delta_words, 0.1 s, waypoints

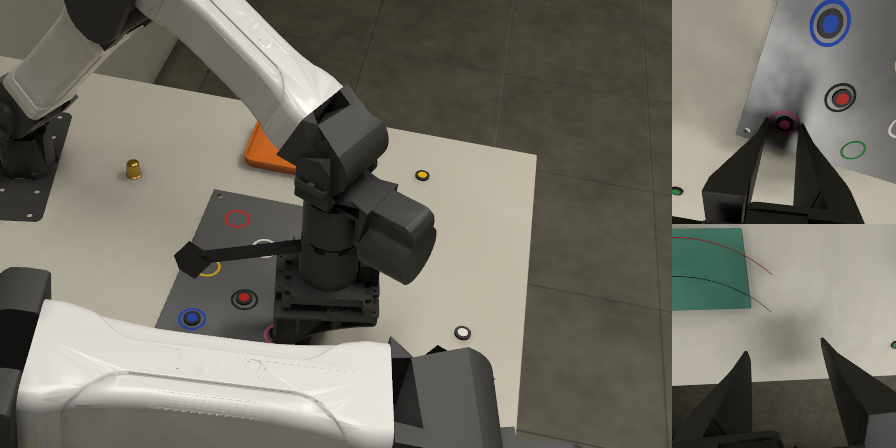R 37 676 308, -5 100 6, 1 -6 100, 75. L 4 790 654, 1 100 1, 0 -1 100, 33. Camera 804, 6 70 72, 100 -8 0

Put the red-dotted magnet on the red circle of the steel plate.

R right 0 L up 7 tipaway 0 open 1
